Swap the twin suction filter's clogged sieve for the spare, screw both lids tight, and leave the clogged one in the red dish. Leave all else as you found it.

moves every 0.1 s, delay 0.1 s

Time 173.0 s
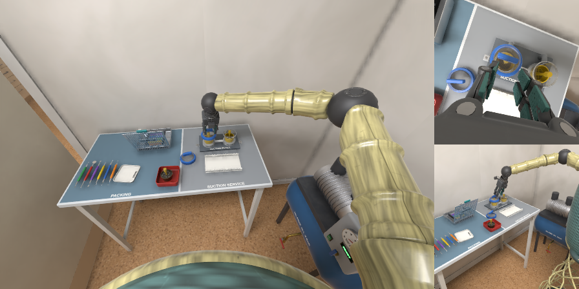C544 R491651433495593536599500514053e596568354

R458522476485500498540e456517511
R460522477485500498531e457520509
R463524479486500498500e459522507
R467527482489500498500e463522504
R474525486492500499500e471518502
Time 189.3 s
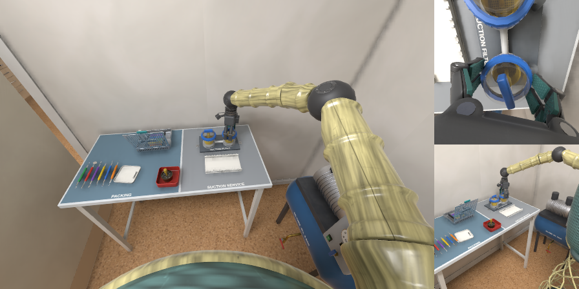C544 R521670449500600500526500597091e583564357

hold
hold
R500495500
R500488500
R500476499e506488497
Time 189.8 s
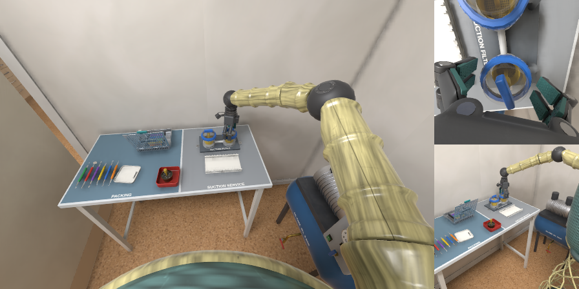C544 R521669449500600500530500595108e582563357

R500464497e509481495
R501457496502501501500e512472493
R502458493504500501500e516467490
R501466489509500501500e522466487
R502475488513500502500
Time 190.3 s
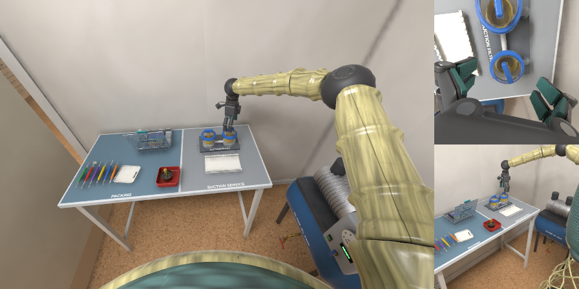C544 R522651448499600503531497595108e588551354

R502481486516500503500
R502484485517500503500
R501488486514500503500
R501492489510500502500e514483488
R496496490507499502500e492471490
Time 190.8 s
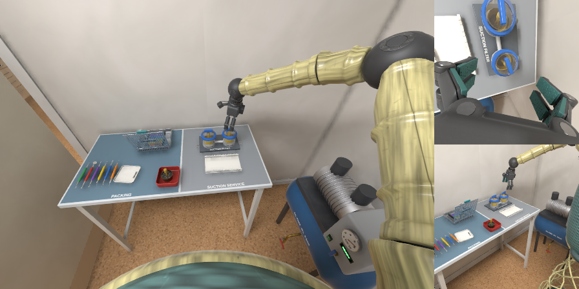C544 R523641441496595531532472591108e600532345

R496497491507499502500e460444487
R498494491507499501500e437432483
R498494490506500501500e426439482
R502492493506501501500e421450480
R506493496506501500500e427463480
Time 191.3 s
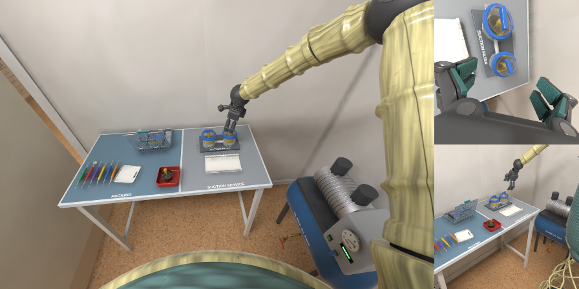C544 R522639436492590544532461586108e578506337

R505494496506500500500e438475483
R502494494506500501500
R500493494507500501500
R501495494506500500500
hold
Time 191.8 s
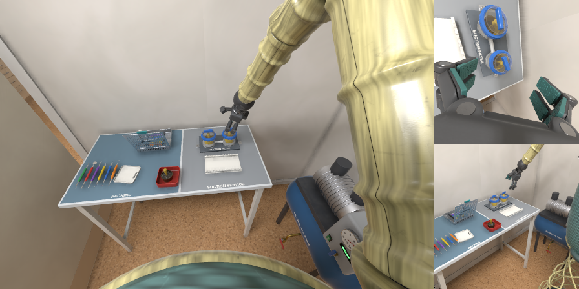C544 R524635433491583554533451581108e543492328

hold
hold
hold
hold
hold
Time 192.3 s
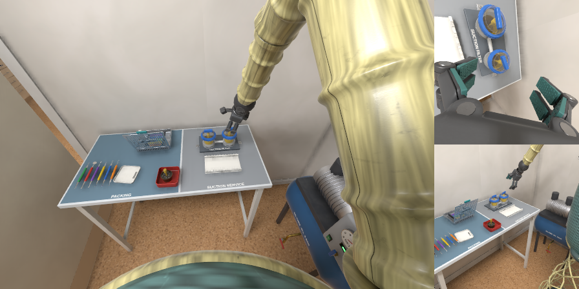C544 R524635432491582556533449579108e536492326

hold
hold
hold
hold
hold
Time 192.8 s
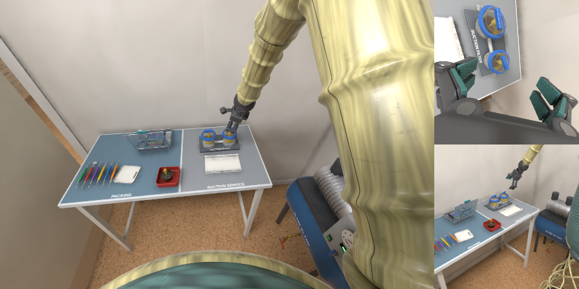C544 R524635432491582556533449579108e536492326

hold
hold
hold
hold
hold
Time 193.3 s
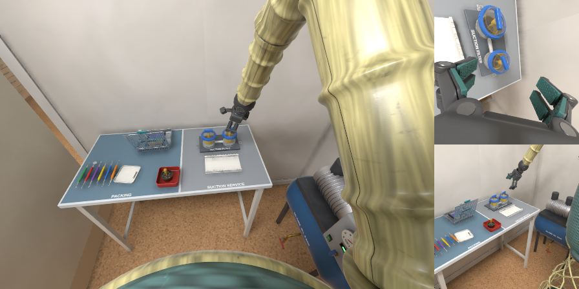C544 R524635432491582556533449579108e536492326

hold
hold
hold
hold
hold
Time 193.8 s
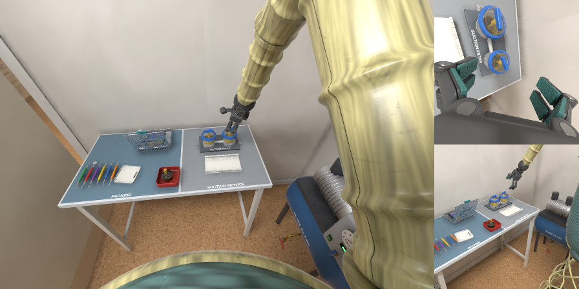C544 R524635432491582556533449579108e536492326

done
